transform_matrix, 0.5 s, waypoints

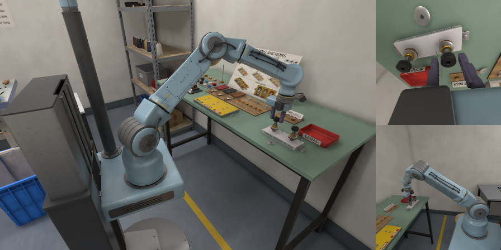R 661 -30 938, 0 -1 -100, -19 98 0, 36. Base. Camera 24 -607 1386, 29 81 -52, 93 -36 -3
matrix: -0.982 -0.190 -0.004 0.661 -0.190 0.982 -0.005 -0.030 0.005 -0.005 -1.000 0.938; gripper: 0.036
base: 0.000 0.000 0.000

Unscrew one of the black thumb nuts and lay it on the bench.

matrix: -0.916 0.400 -0.004 0.653 0.400 0.916 -0.004 -0.023 0.002 -0.005 -1.000 0.938; gripper: 0.018
